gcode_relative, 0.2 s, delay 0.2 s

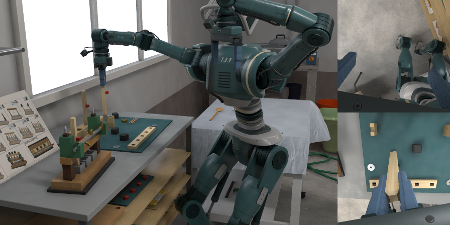R 506 -340 277, 0 0 -100, -51 -86 -1, 15. L 299 297 420, 0 0 -100, 0 -100 0, 110. Base. Camera 1096 1369 613, -46 -85 -26, -88 48 -2

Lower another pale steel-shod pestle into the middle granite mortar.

T1 G91 G1 X0.0 Y0.0 Z0.0 A0.0 B0.0 C0.0 S7.3
M100 (base) 29.7 29.1 -1.4
